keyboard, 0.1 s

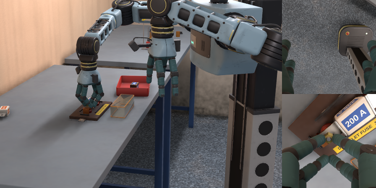R -190 563 1678, 0 100 0, 80 0 59, 8, tips 18 -12 131, 19 12 131, -19 6 128, -19 -7 128. L 57 360 1234, 0 100 0, -24 0 97, 112, tips 19 66 131, 19 -66 131, -19 -66 131, -19 66 131. Base. Camera 1466, 0 30 95, 100 0 0

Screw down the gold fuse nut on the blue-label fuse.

R> a4 e13 x8 thumb 0 -2 1 index 0 3 1 middle 0 3 1 ring 0 -3 2
